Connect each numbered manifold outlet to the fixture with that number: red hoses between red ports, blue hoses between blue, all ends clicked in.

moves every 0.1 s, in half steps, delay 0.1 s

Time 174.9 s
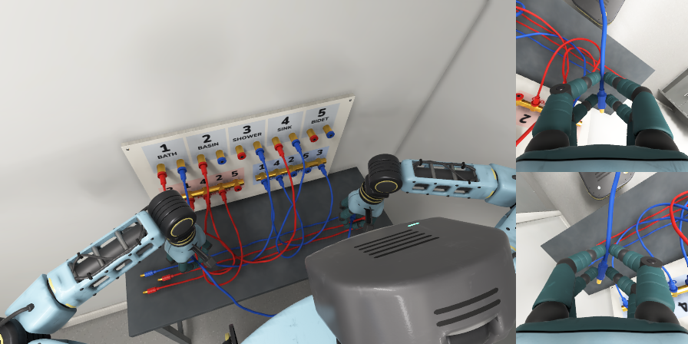C554 R566686344496600499401496514002t518498630i519517631m481512630r481487629e643625326 L462674315500600500433499426002t518509632i519490632m481488631r481512631e408625259

R454498487499454508500 L569468547500528500500
R454498487499454508500 L567468546500528500500
R452500491499454508500 L566466548503528499500
R452506499499454508500 L565466552503528499500
R448518519499454510500e461498536 L560466561503530499500
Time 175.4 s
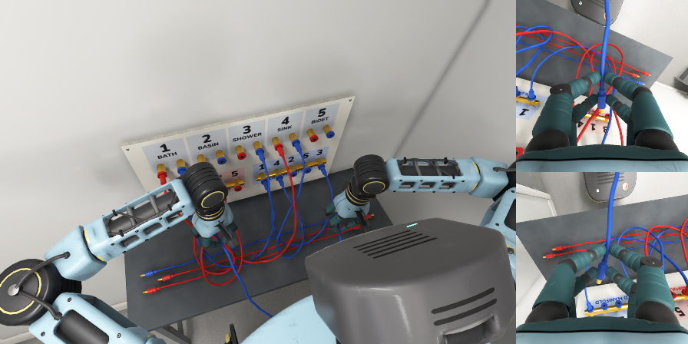C554 R556686343491600497403491479002t518498630i519517631m481512630r481487629e637626333 L477667326500600499419499441002t518509632i519490632m481488631r481512631e414621280

R447532542498458512500e457498537 L552466569501530498500
R451546568498468512500e458508533 L535472570501526498500
R460556588499480510500e457520530 L517478566501522498500
R465560598497488510500e450526530 L502482561502520501500
R468560601498492508500 L495484561502518501500
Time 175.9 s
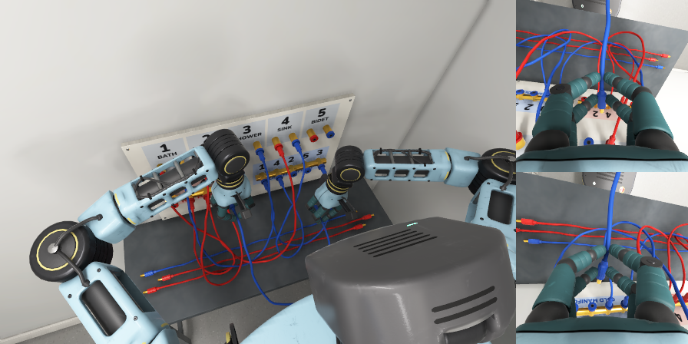C554 R545694355485599492412483456002t518498630i519517631m481512630r481487629e628627341 L485661340500600499409500458002t518509632i519490632m481488631r481512631e424618294

R470550595501496509500 L488492563502516501500
R472538590506498508500 L485502569503512499500
R475524578508500507500 L478510571502510501500
R479516567509500505500 L476516568502508501500
R484508550510500503500 L478514556502506501500
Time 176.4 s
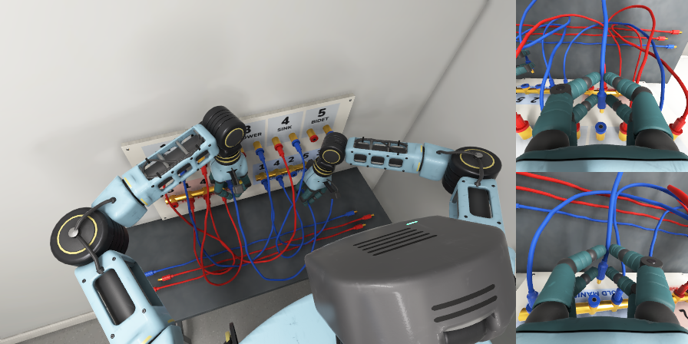C554 R538704376480598492415479452002t518498630i519517631m481512630r481487629e616633347 L482661357500600499405500468002t518509632i519490632m481488631r481512631e431618301

R489506536 L483512539502504501500
L491506520
L496502507
R500498500502502501500
hold
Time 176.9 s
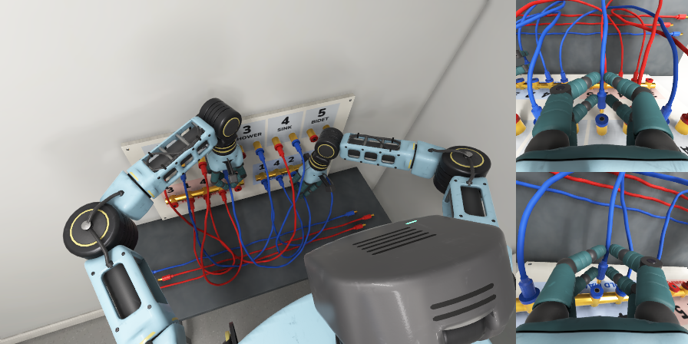C554 R537705381479598495415480451002t518498630i519517631m481512630r481487629e614634347 L480663363500600500405499470002t518509632i519490632m481488631r481512631e433619303

L499498496502500501500
hold
hold
hold
hold
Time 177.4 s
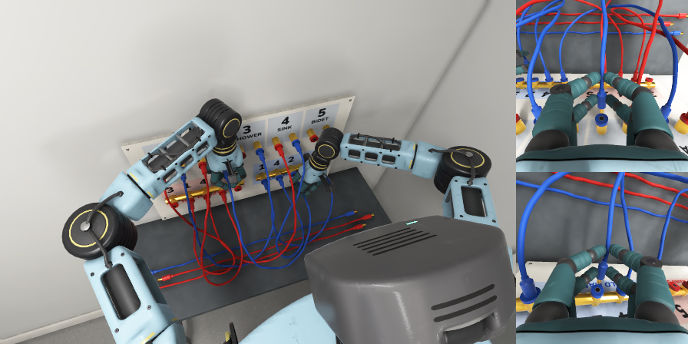C554 R537705381479598495415480452002t518498630i519517631m481512630r481487629e614634347 L480663362499600500405499470002t518509632i519490632m481488631r481512631e433619303

hold
L501500498
hold
hold
hold
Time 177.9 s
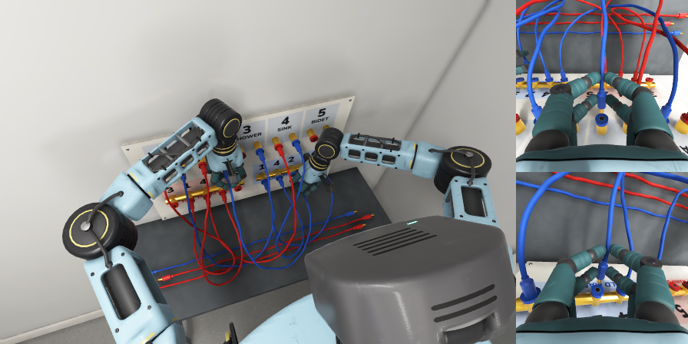C554 R537705381479598496415480452002t518498630i519517631m481512630r481487629e614634347 L480663363499600500405499470002t518509632i519490632m481488631r481512631e433619303

hold
hold
hold
hold
R495498509502498501500
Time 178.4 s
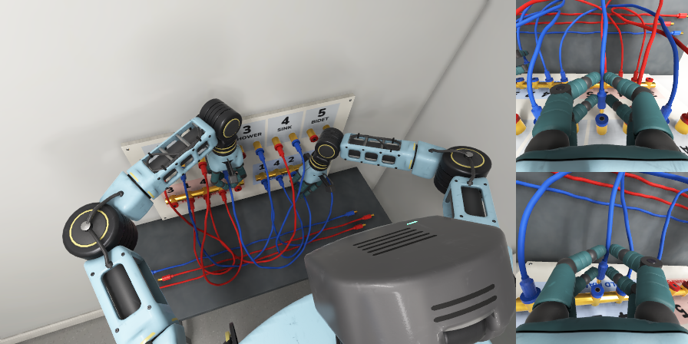C554 R537705381479598496415480452002t518498630i519517631m481512630r481487629e614634347 L480663363499600500405499470002t518509632i519490632m481488631r481512631e433619303

R491496520
R488496530502498501500 Li500535476
R488496530
R491498520
hold
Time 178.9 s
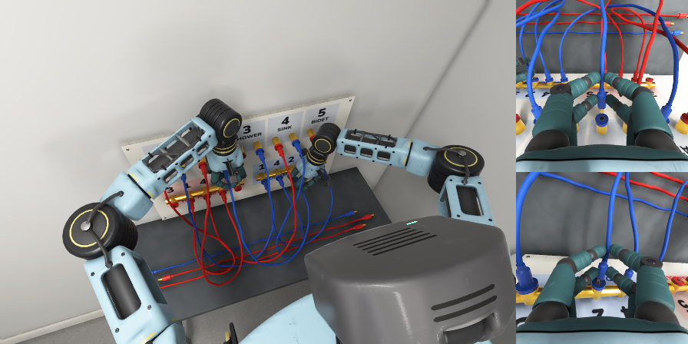C554 R535704386479598496415480451002t518498630i519517631m481512630r481487629e611634349 L480663363499600500405499470002t518509632i519490632m481488631r481512631e433619303

hold
hold
hold
R499500504
R494500513t501528480i500456468m500461470r500537473
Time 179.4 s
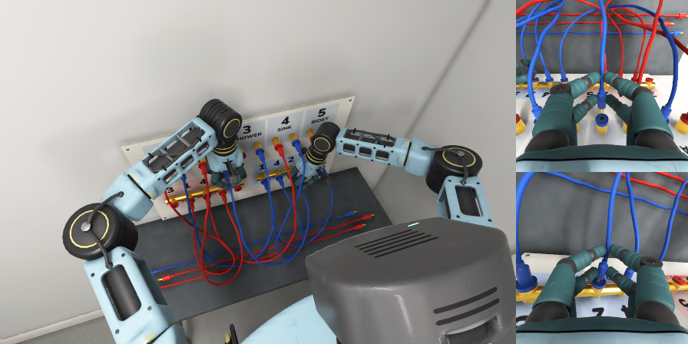C554 R535704387479598496415480451002t518498630i519517631m481512630r481487629e610634349 L480663362499600500405499470002t518509632i519490632m481488631r481512631e433619303

R491502522t501529477i500454464m500459466r500540469e477498507
R488506532t501530476i500453463r500540468e470500509
R487508536m500458465 Le502496501
R487506534
R490504524m500458465
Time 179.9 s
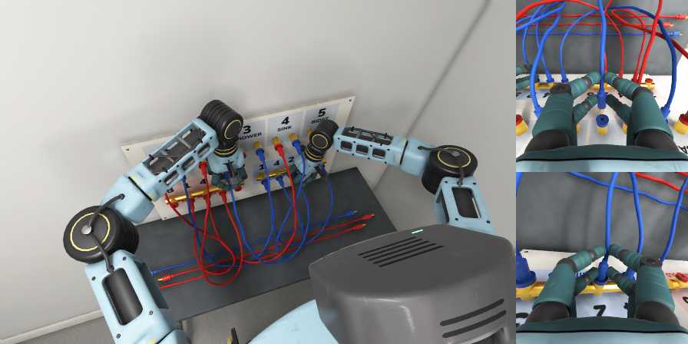C554 R534705389479598495415480451002t518498630i519516631m481512630r481488629e606634350 L481663361499600501404499470002t518509632i519491632m481488631r481512631e434619303

R496504513
R499502502
R501500492
R502498486
R502496486
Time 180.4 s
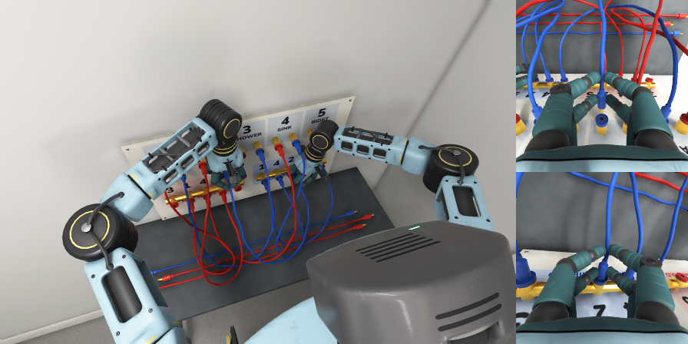C554 R534705389479598496415480451002t518498630i519516631m481512630r481488629e607634350 L480663363499600500405499470002t518509632i519491632m481488631r481512631e434619303

hold
hold
hold
hold
hold
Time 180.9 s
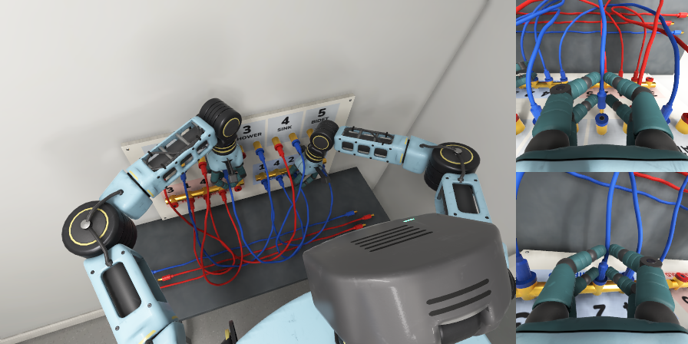C554 R534704389479598497415480451002t518498630i519516631m481512630r481488629e609633349 L480663363499600500405499470002t518509632i519491632m481488631r481512631e433618302

hold
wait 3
R501498490t501530477r500539469
R501498492t501521484i500461474m500466476r500532478
Rt501500496i500482491m500487493r500512494
R501498490t501483501i500502500m500507501r500493502
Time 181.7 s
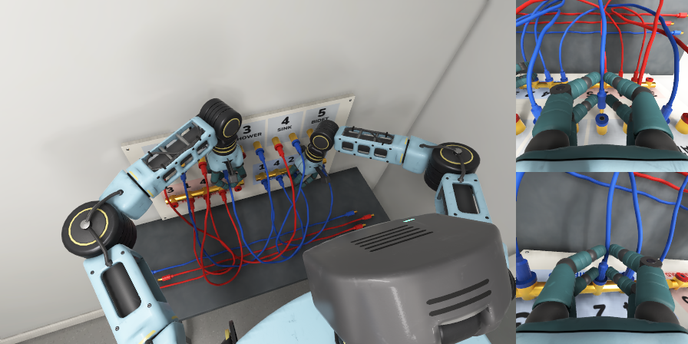C554 R534704389479598496415480451002t518498629i519516631m481512630r481488629e609633349 L480663363499600500405499470002t518509632i519491632m481488631r481512631e433618302

R508492475t501480502i500507501m500511502r500490503
R515484459t500479503i500510502m500513502r500490503
R526476439496508499500t500490501i500508501m500509501r500492501
R528472425494518498500t500498500i500503500m500503500r500497500
R530468413490528497500t500502500r500500499
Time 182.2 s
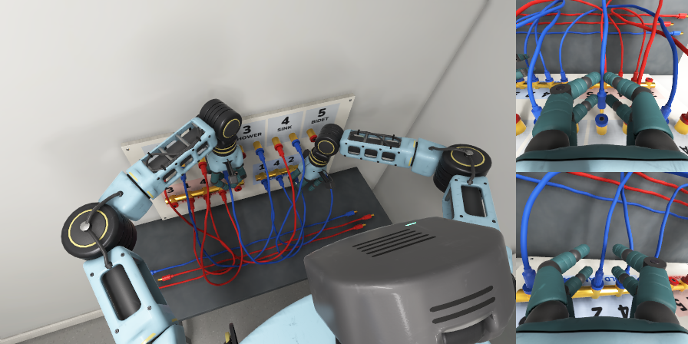C554 R537702382479598496414480453031t519476631i519523631m481523631r481477632e613632348 L480663362499600500405499470002t518509632i519491632m481488631r481512631e433618302

R530464405489534494500i500499500m500499500e549480478
R535456398490534491500e550472476
R538446394495530488500r500501500
R538440393499526485500
R540438393499524483500
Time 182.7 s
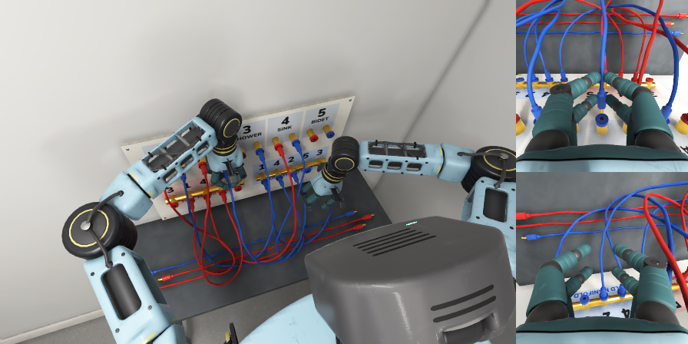C554 R544693361483599496405483475028t519478631i519522631m481522631r481478631e625628342 L480663363499600500405499470002t518509632i519491632m481488631r481512631e433618302

R538442401501522484500
R532448414500520487500
R524460436499514489500
R516474457
R508484475499504496500
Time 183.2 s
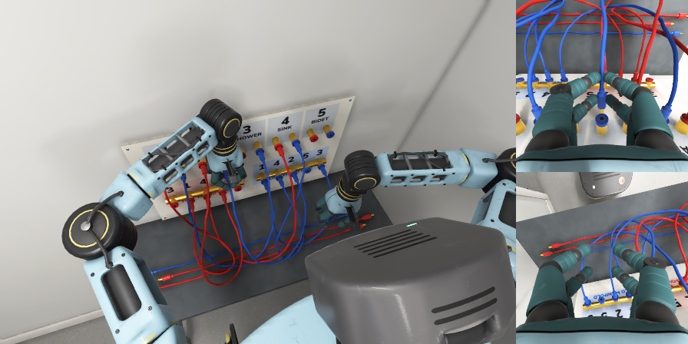C554 R551682343492600499401492489028t519478631i519522631m481522631r481478631e631623338 L480663362499600500405499470002t518509632i519491632m481488631r481512631e433618303

hold
hold
hold
L496498507501500498500
L491496516
L489498528
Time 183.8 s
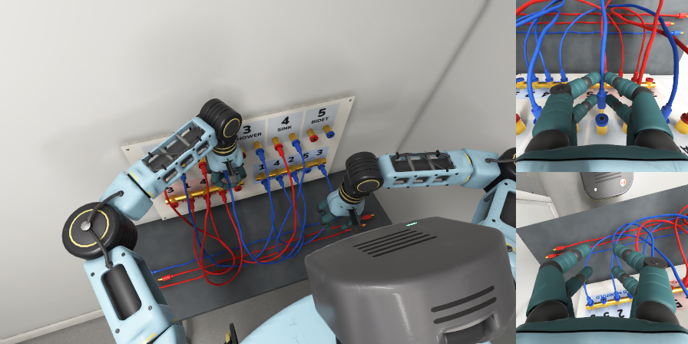C554 R552681341493600499401493490028t519478631i519522631m481522631r481478631e632623337 L480663363499600500405500470002t518509632i519491632m481488631r481512631e433618303

R501500498 L488498530
L491500520
L495498509500502500500
L497498501
hold
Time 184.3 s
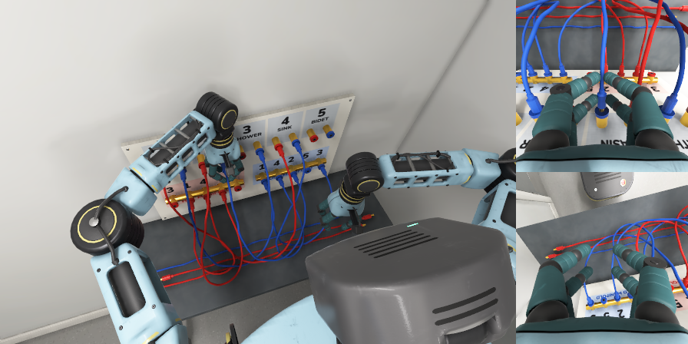C554 R552681341493600499401493490028t519478631i519522631m481522631r481478631e632623337 L478663368500600500404500471002t518509632i519491632m481488631r481512631e436619305

hold
L494502513t500467477i500544462m500543465r500457465
L490504524t500465475i500546458m500545462r500455462
L487506534t500465474i500547457m500545461r500455461
L487508536
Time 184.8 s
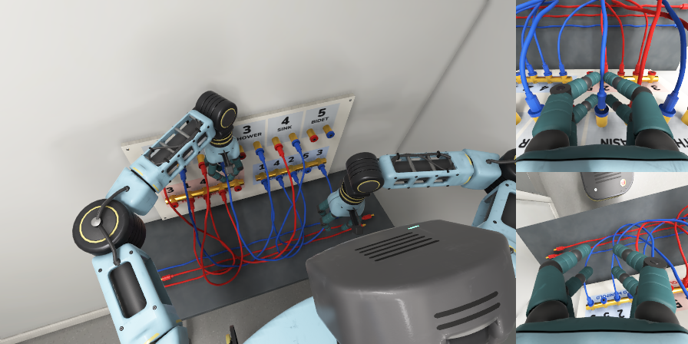C554 R552681341493600499401493490028t519478631i519522631m481522631r481478631e632623338 L478663369500600500404500471002t518509632i519491632m481488631r481512631e438619306

L487508534
L490506524
L494504513
L497502503
L500500494
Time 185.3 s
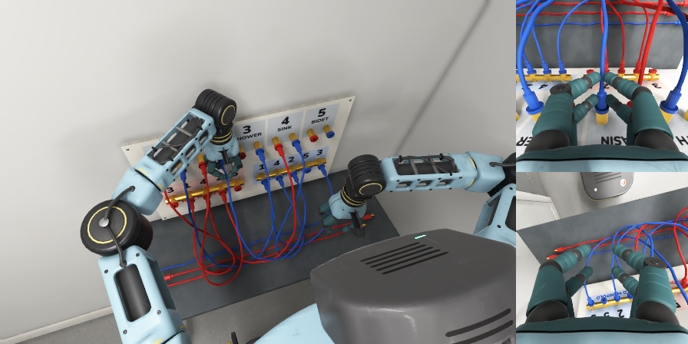C554 R552680340493600500401493490028t519478631i519522631m481522631r481478631e632623337 L478663370500600500404500471002t518509632i519491632m481488631r481512631e439619307

L502498488
L502498488
L502498488
hold
hold
